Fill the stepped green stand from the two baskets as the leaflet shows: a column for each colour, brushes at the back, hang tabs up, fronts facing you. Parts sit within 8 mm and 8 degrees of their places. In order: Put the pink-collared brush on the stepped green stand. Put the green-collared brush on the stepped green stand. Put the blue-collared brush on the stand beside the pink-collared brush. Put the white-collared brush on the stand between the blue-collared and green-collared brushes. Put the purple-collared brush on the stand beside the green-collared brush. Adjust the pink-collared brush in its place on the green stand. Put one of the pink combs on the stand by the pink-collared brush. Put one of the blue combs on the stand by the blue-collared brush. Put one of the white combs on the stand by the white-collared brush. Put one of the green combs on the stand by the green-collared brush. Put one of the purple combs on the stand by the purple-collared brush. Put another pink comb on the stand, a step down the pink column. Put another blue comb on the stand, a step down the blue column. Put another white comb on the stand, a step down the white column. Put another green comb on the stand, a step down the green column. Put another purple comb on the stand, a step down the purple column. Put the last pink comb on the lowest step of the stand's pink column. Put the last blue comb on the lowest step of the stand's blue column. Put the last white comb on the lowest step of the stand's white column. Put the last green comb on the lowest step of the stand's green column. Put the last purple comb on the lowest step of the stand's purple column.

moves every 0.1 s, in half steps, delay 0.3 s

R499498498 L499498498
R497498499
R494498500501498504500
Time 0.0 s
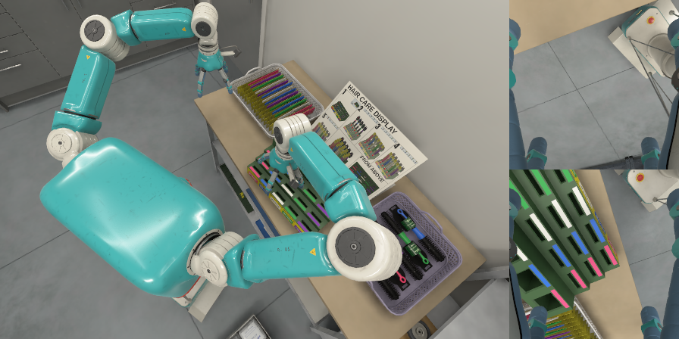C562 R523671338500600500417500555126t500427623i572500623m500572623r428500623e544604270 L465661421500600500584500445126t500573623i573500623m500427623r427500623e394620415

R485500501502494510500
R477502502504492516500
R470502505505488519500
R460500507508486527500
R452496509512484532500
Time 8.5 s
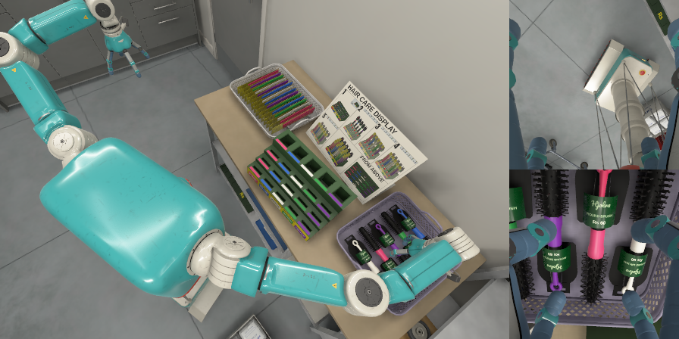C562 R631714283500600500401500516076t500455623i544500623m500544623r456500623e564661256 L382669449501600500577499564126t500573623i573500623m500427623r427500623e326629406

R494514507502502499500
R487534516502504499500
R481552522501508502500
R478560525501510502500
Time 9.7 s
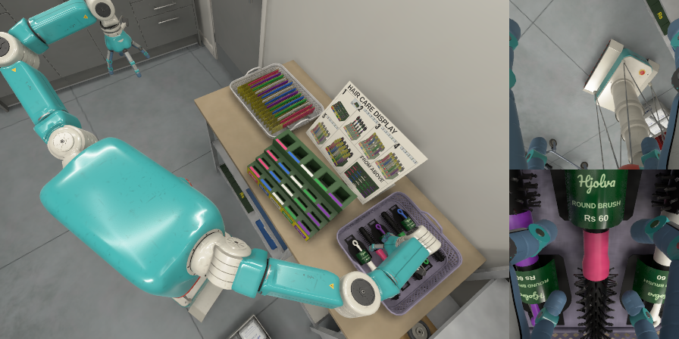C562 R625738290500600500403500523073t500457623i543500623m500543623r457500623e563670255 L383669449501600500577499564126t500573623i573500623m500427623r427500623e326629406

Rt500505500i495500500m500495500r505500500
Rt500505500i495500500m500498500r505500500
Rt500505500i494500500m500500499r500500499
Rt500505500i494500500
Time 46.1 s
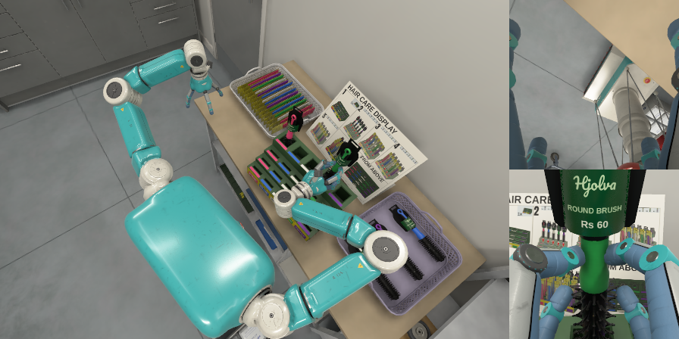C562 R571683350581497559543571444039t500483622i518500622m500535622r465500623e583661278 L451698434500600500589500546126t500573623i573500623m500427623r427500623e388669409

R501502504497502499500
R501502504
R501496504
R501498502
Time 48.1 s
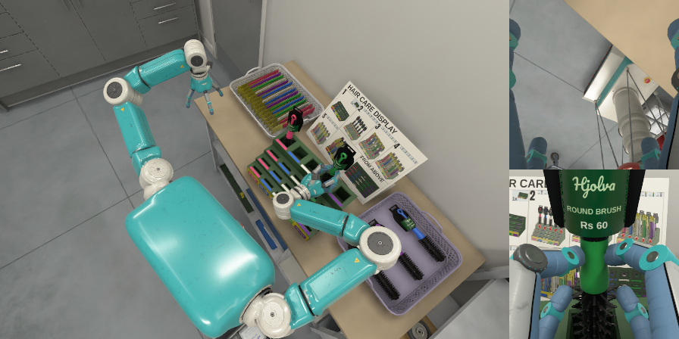C562 R571694351581498558543570443039t500483622i518500622m500535622r465500623e583667282 L451698434500600500589500546126t500573623i573500623m500427623r427500623e388669409

Rt500499500i501500500m500501500r499500500e500498500
Rt500498500i502500500m500502500r498500500
Rt500497500i503500500m500503500r497500500
R497504499496500501500t500496500i504500500m500504500r496500500
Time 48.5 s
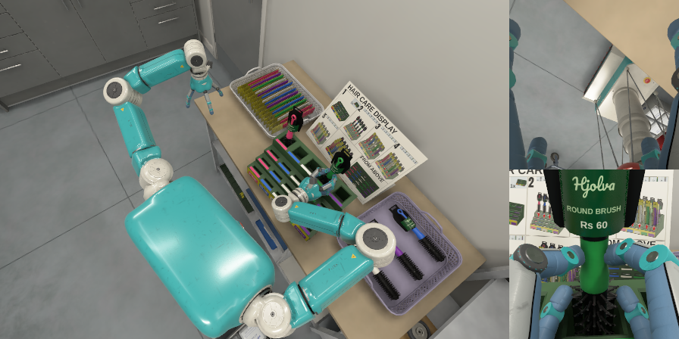C562 R571699351581498559543571444040t500483622i518500622m500536623r465500623e583668284 L451697434500600500589500546126t500573623i573500623m500427623r427500623e388669409

R499502498495500504500t500482501i518500501m500513500r487500500
R499502498495500504500t500477501i523500501m500522499r477500499
R500502500495500504500t500480500m500524498r476500498
R500502500494500507500i512500500m500522497r480500497
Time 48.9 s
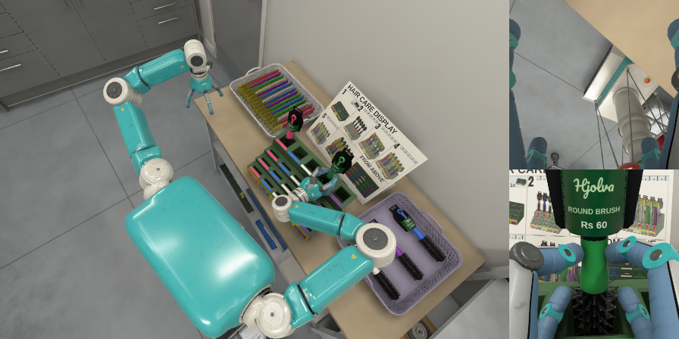C562 R571699351581499559542571443045t500479622i521500622m500538623r463500623e582668284 L451698434500600500589500546126t500573623i573500623m500427623r427500623e388669409

R499506498494500507500m500518497r484500497
R499508498493500505500m500517497r486500497
R499508498493500505500m500496499r505500499
Rt500503500i496500499m500496500r504500500
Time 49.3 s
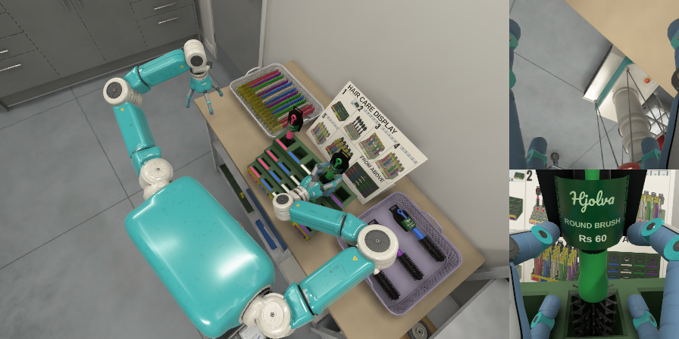C562 R571699352581504559539571441082t500457623i542500624m500553624r446500623e583667283 L451698434500600500589500546126t500573623i573500623m500427623r427500623e388669409

Rt500509499i487500498m500486500r514500500
Rt500514498i479500496m500480499r520500499
Ri483500497m500481498r519500498
Rt500492501i511500501m500501499r498500500
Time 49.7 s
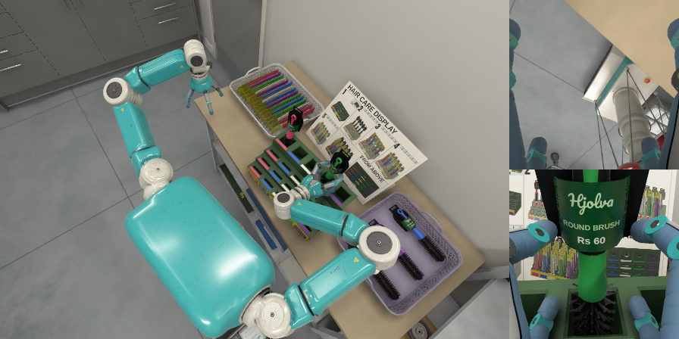C562 R571699352581508558537570439082t500456623i544500623m500552623r449500623e583667282 L451698434500600500589500546126t500573623i573500623m500427623r427500623e388669409

Rm500508500r491500501
Rm500509500r490500500
Rm500505500r494500500
Rr496500500
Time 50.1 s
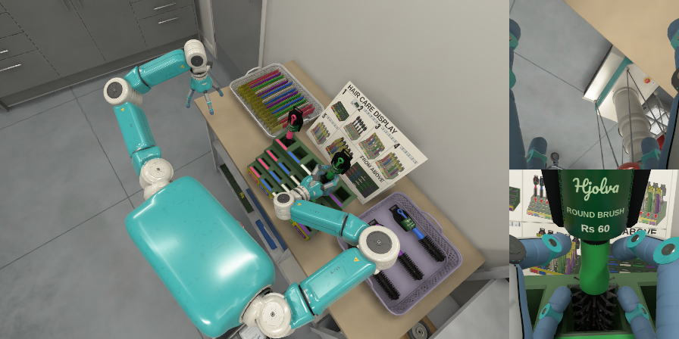C562 R571700352581509558537570439057t500467622i528500621m500538623r463500623e583667282 L451698434500600500589500546126t500573623i573500623m500427623r427500623e388669409

Rr496500500
hold
hold
hold
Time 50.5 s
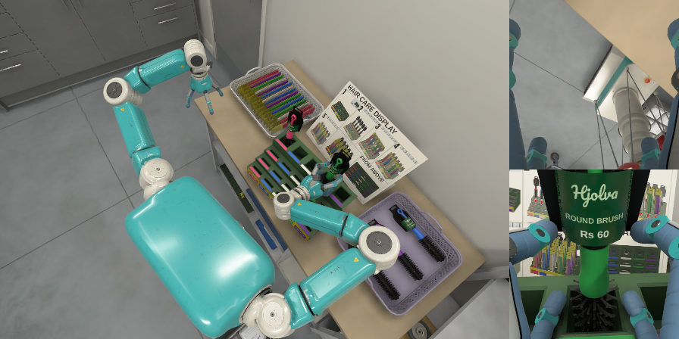C562 R571700351581508558537570439075t500456623i544500623m500545623r455500623e583667282 L451698434500600500589500546126t500573623i573500623m500427623r427500623e388669409

R494500496
R479500484500496500500
R464496471498494505500
R455478466488492524500e494454483
R453458464478490544500m500501500e488410456
R456446457487498562500m500499500r501500500e493402430
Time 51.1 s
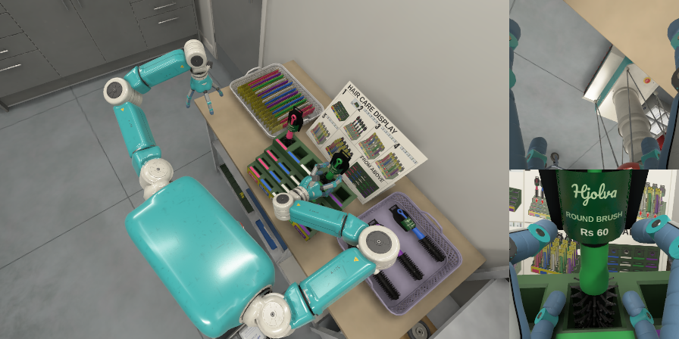C562 R570700350580508559538570439075t500456623i544500623m500545623r455500623e583667282 L451698434500600500589500546126t500573623i573500623m500427623r427500623e388669409

R467450452502510574500m500499500r502500500e507442423
R492464456524528574500r503500500e520484433
R515476460540544566500r502500500e523508449
R525482463546552560500e523520459
